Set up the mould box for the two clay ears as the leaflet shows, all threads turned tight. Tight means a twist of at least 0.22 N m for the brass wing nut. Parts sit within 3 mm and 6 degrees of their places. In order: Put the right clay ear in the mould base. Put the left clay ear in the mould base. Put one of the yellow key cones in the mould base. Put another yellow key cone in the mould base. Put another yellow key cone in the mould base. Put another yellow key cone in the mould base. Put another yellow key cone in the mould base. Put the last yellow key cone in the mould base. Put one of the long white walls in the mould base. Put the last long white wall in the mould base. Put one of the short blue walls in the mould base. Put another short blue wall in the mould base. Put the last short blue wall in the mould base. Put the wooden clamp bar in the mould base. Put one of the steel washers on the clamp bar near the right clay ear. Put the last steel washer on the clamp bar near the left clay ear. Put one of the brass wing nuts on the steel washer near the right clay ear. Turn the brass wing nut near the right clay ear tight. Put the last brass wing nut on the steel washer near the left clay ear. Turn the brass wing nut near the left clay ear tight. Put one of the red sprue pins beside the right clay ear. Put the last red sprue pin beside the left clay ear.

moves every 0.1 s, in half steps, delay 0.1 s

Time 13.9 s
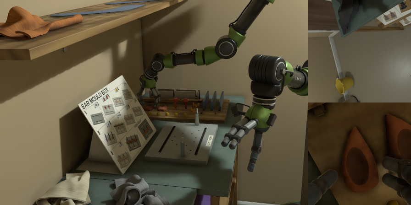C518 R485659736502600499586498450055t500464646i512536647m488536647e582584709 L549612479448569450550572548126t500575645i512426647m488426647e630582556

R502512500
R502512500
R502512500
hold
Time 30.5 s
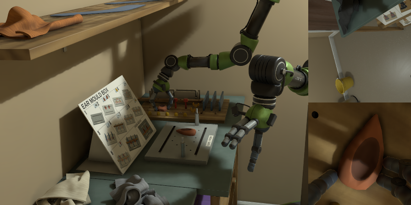C518 R502662727501600500594499535052t500464645i512537646m488527647e600593708 L549612479448569450550572548126t500575645i512426647m488426647e630582556

Rt500513498i500490499m500492498
Rt500521495i500485497m500487496
R502498500i500486497m500486496
R502496502t500520495i500484497m500484496
R502490502
R502484502
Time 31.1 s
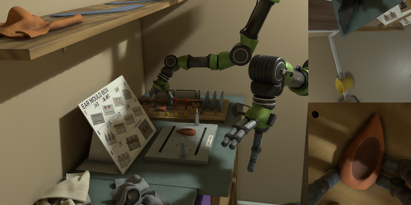C518 R502662727501600500594498535047t500467645i512534646m488526646e600593708 L549612479448569450550572548126t500575645i512426647m488426647e630582556

R503472496
R504456489500496500500
R507446463500486500500
R514446429500472500500
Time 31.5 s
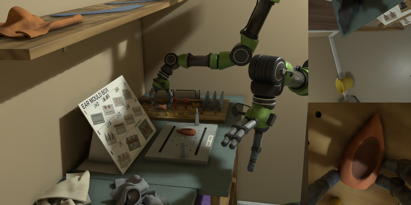C518 R503658727501600500594499535046t500467645i512534646m488526647e601593708 L549612479448569450550572548126t500575645i512426647m488426647e630582556

R519456402500462500500
R524470387500456500500
R523480380500454500500
R523490380500452500500
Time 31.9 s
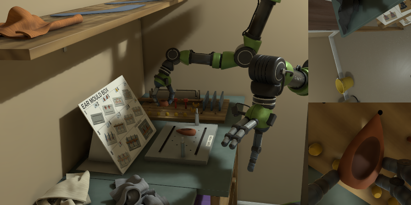C518 R505651713501600501586499552046t500467645i512534646m488526647e604595704 L549612479448569450550572548126t500575645i512426647m488426647e630582556

R523494380500452500500
R523496380498452500500
R525498381498452500500
R523498380498452500500
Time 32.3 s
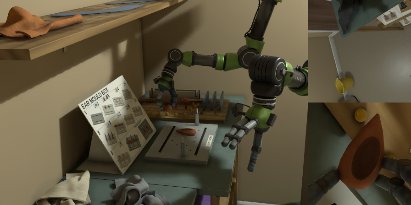C518 R508650693501600502568498573046t500467645i512534646m488526647e607595699 L549612479448569450550572548126t500575645i512426647m488426647e630582556

R523498380498452500500
R523498380498454500500
R523498380498454500500
R525498381500452500500
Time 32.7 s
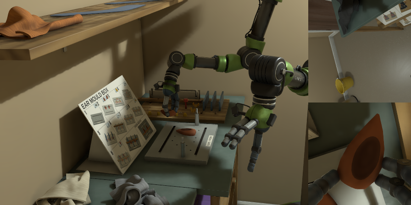C518 R512650673500600502546498589046t500467645i512534646m488525647e606595695 L549612479448569450550572548126t500575645i512426647m488426647e630582556

R523498380500452500500
R523498380498452500500
R523498380498454500500
R525498381498454500500
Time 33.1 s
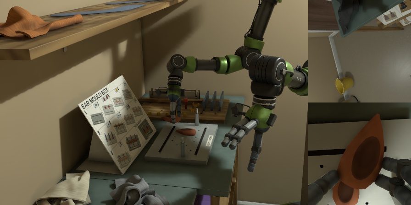C518 R516650653500600502520498598046t500467645i512534646m488525647e603594690 L549612479448569450550572548126t500575645i512426647m488426647e630582556

R525500381498452500500
R523502380498452500500
R523508382498454500500
R522514386500456500500
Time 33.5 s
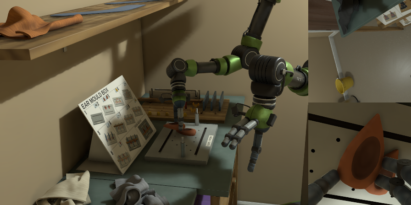C518 R519650632500600502493498600046t500467645i512534646m488525647e598591683 L549612479448569450550572548126t500575645i512426647m488426647e630582556

R520524406500462500500
R515532434498472500500
R509528465498484500500
R505518485
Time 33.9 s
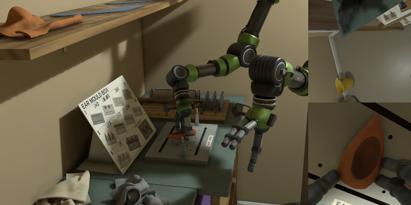C518 R522654616500600502470498596046t500467645i512534646m488525647e592587674 L549612479448569450550572548126t500575645i512426647m488426647e630582556

hold
hold
hold
hold
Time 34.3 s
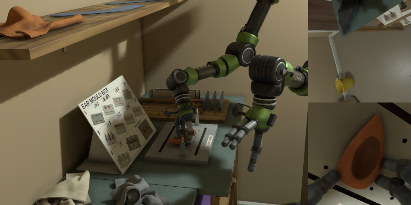C518 R523656613500600502468498595046t500467645i512534646m488525647e591586673 L549612479448569450550572548126t500575645i512426647m488426647e630582556

hold
R501498504
hold
hold
R501496504
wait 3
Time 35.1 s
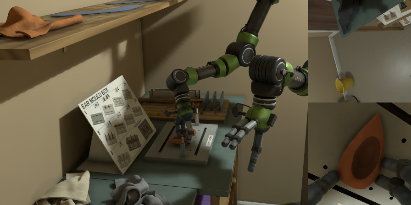C518 R523656614500600502468498595046t500467645i512534646m488525647e591586673 L549612479448569450550572548126t500575645i512426647m488426647e630582556

R502500502
R504504503500496500500
R506508503498494498500
R506510503
R504510503
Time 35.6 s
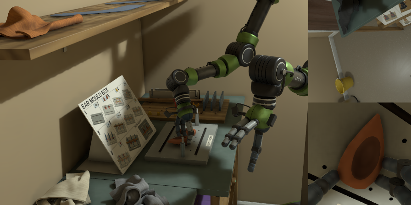C518 R523657614500600501466499594046t500467645i512534646m488525647e591586673 L549612479448569450550572548126t500575645i512426647m488426647e630582556

R502510502
R502510502
R502512502
R502512502
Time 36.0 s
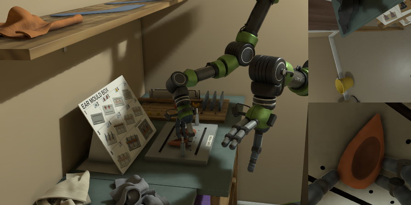C518 R523659614501600501465499594046t500467645i512534646m488525647e590585673 L549612479448569450550572548126t500575645i512426647m488426647e630582556

hold
hold
R502500502
hold
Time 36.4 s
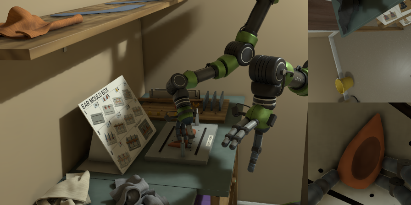C518 R523661614501600501465499594046t500467645i512534646m488525647e590585672 L549612479448569450550572548126t500575645i512426647m488426647e630582556

hold
Rt500515497i500487498m500488496
Rt500506499i500495499m500495499
Rt500499500i500501500m500501500
Rt500498500i500502500m500502500
Rt500497500i500503500m500503500
Rt500496500i500504500m500504500
Rt500495500i500505500m500511500
Rt500497501m500513500
Rm500512499
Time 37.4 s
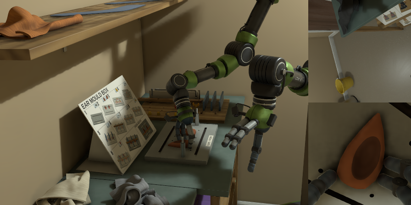C518 R523661614501600501465499594056t500462645i512539646m488531647e590585672 L549612479448569450550572548126t500575645i512426647m488426647e630582556

Ri500501500m500508499
R502498502t500501500i500499500m500502500
R502486502i500497500m500497500
R502468502m500496501
